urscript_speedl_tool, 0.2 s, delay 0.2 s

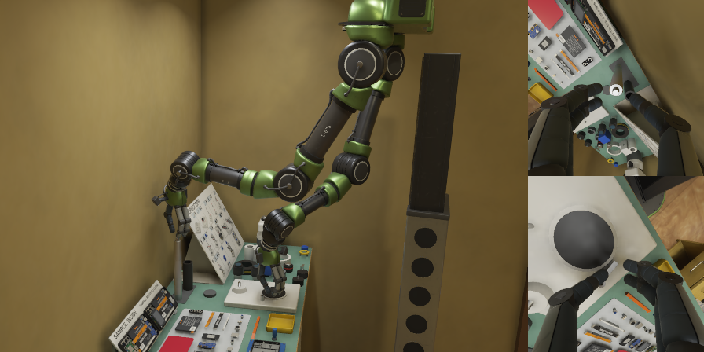R 46 753 1517, 15 97 -17, 69 -22 -69, 21, tips 0 -19 146, 12 19 147, -12 18 146. L -271 564 1547, 3 100 -3, -66 5 75, 38, tips 0 28 146, 12 -27 147, -12 -27 147. Base. Camera 1591, 1 23 97, 100 -3 0

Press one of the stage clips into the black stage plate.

speedl(in_tool([-0.017, 0.018, 0.012, 0.00, 0.00, 0.00]), a=5) # right
rq_move(213) # right
set_thumb([0.000, 0.000, 0.000]) # right
set_index([0.000, 0.000, 0.000]) # right
set_middle([0.000, 0.000, 0.000]) # right
speedl(in_tool([0.000, 0.000, 0.000, 0.00, 0.00, 0.00]), a=5) # left
rq_move(178) # left
set_thumb([0.000, 0.000, 0.000]) # left
set_index([0.000, 0.000, 0.000]) # left
set_middle([0.000, 0.000, 0.000]) # left
set_base([0.000, 0.000, 0.00])
